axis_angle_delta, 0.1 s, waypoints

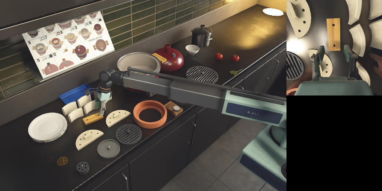R 873 476 56, 6 33 -94, 98 -19 0, 58. Base. Camera -45 955 1028, 56 -50 -65, -67 -75 0

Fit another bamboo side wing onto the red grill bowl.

position: -0.1 0.2 -0.8; rotation: 0.27 -0.70 0.66 0.2
base: 0.0 0.0 0.0
